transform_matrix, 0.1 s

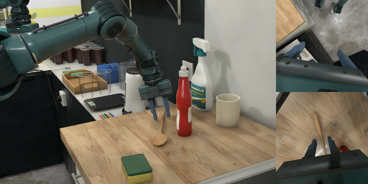R 518 -495 21, -5 -23 -97, 25 -95 21, 37. L 416 -23 243, 0 0 -100, 0 100 0, 110. Camera -568 -845 480, 88 35 -31, 36 -93 -5
right matrix: 0.968 0.245 -0.050 0.518 0.228 -0.946 -0.231 -0.495 -0.104 0.213 -0.972 0.021; gripper: 0.037
left matrix: -1.000 -0.002 0.000 0.416 -0.002 1.000 -0.001 -0.023 0.000 -0.001 -1.000 0.243; gripper: 0.110

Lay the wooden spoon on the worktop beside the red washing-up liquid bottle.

right matrix: 0.968 0.245 -0.050 0.523 0.227 -0.946 -0.232 -0.490 -0.104 0.213 -0.971 0.044; gripper: 0.041
left matrix: -1.000 -0.001 0.000 0.416 -0.001 1.000 -0.001 -0.023 0.000 -0.001 -1.000 0.243
